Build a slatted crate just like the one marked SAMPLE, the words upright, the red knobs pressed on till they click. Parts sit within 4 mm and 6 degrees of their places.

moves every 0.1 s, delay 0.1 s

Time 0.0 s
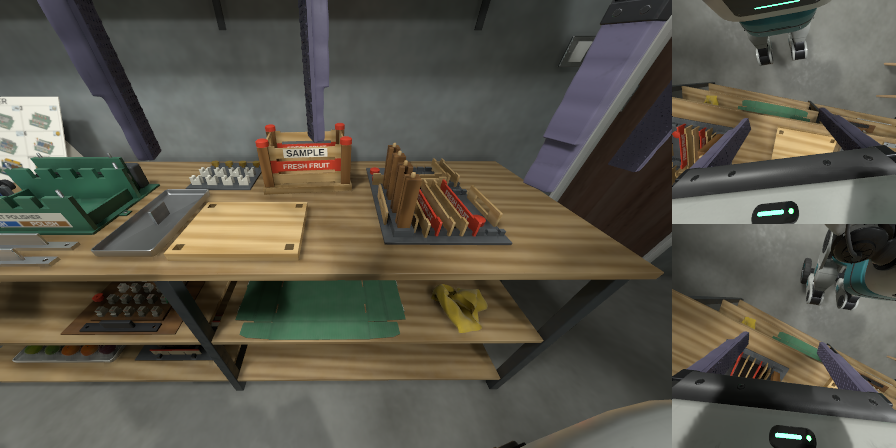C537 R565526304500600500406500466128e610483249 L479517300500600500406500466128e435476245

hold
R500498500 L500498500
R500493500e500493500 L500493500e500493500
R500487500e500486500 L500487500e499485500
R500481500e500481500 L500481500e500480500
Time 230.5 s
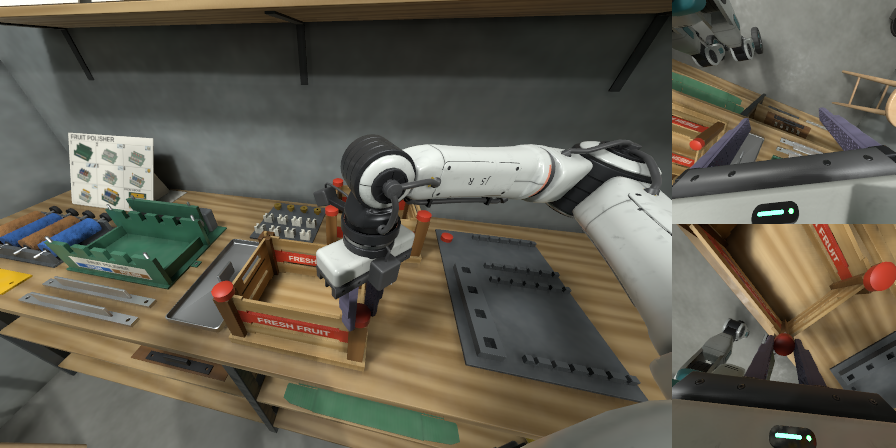C537 R510593303500600500584500555037e583534316 L384561269500600500406500466128e372514198

R500511500
R500512501
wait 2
R500514501
R500515501
R500516501
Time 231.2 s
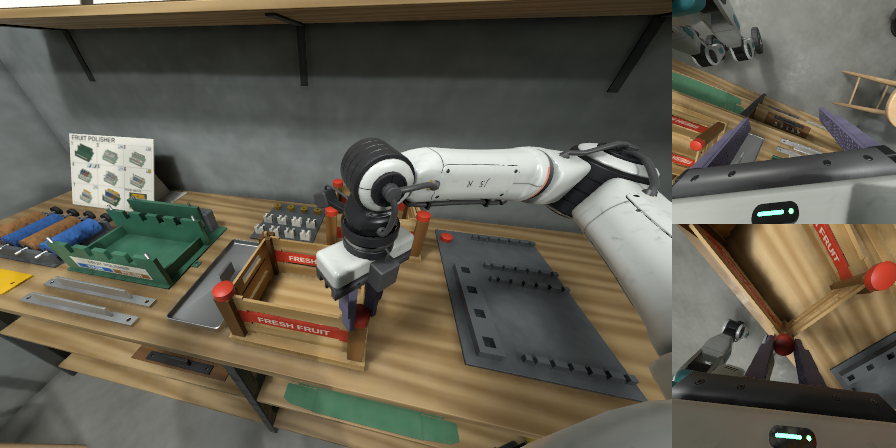C537 R510593304500600501584500555037e583534317 L384561269500600500406500466128e372514198

hold
hold
R500518501
R500519501
R500520501
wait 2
R500515500
R500511500
R500506500
R500501500
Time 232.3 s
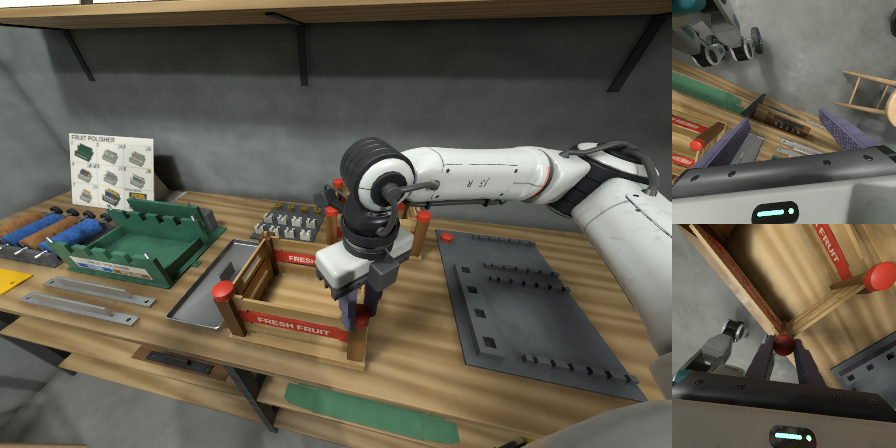C537 R510592303500600501584500555037e583534317 L384561269500600500406500466128e372514198

R500498500
R500496500
R500496500
hold
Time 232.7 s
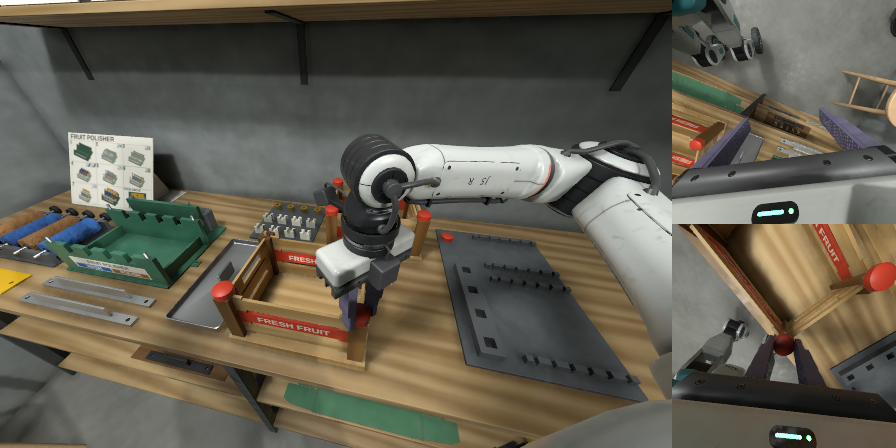C537 R510591303500600500584500555037e583534316 L384561269500600500406500466128e372514198

hold
hold
hold
R500503500
R500505499500500499515
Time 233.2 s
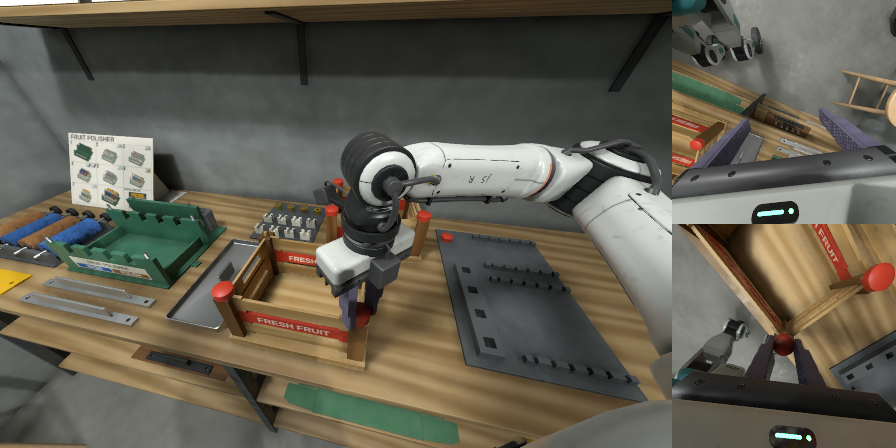C537 R510592303500600500584500555037e583534316 L384561269500600500406500466128e372514198

R500504499
hold
R501501500
hold
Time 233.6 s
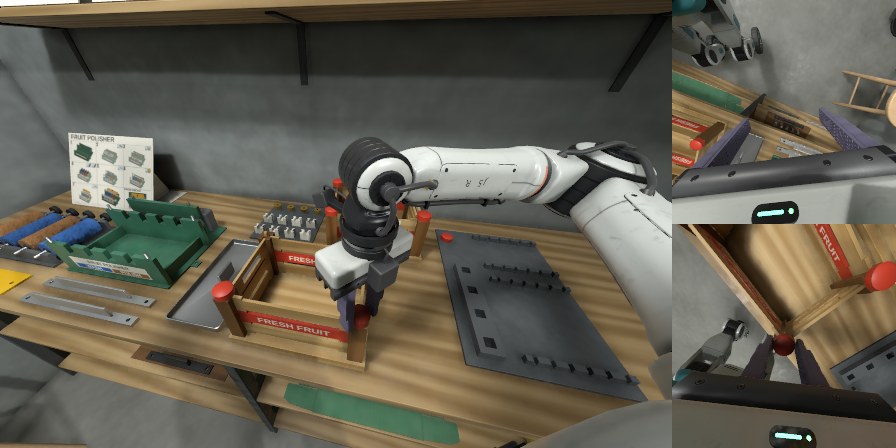C537 R510593303501600500584499555052e583534317 L384561269500600500406500466128e372514198

hold
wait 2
R500491500
R500482500
R502475502500501500500
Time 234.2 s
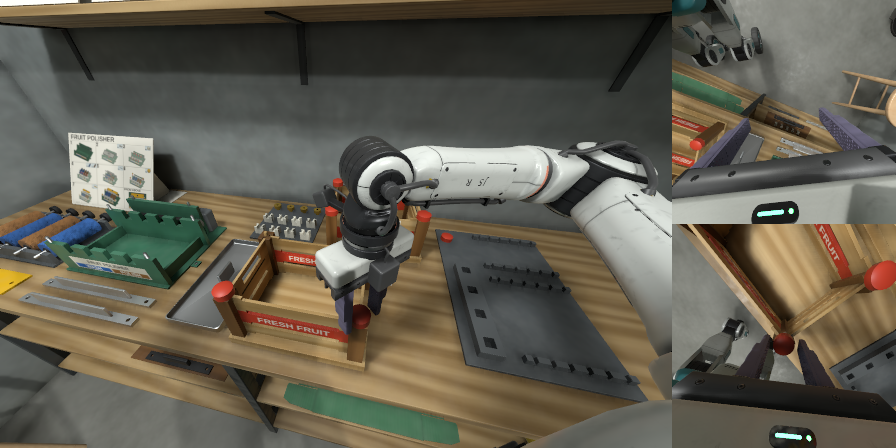C537 R510590303501600500584499555052e583533316 L384561269500600500406500466128e372514198

R507474507500502500500
R520487519501505500500e522494491
R534503530502508500500e536504485
R540510535502509500500e538510482
